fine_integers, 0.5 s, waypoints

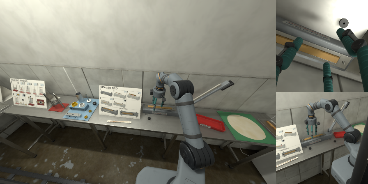R 627 86 139, -1 0 -100, -91 42 1, 80. Camera 25 180 775, 77 10 -63, 13 -99 0
62679,8590,13916,16868,-26426,-33,8036

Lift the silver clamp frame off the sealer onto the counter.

66677,4229,12998,8319,-30286,70,8037
